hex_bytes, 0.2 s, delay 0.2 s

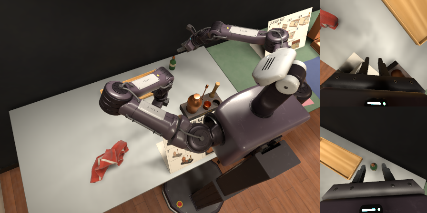R 195 1035 979, -53 79 31, 51 0 86, 47. L 58 1059 560, 0 100 0, 41 0 91, 26. Base. Camera 1260, 5 88 47, 100 -6 0

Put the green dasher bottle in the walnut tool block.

7937F195C7DB82A8329248037FA801800800800C37800800800
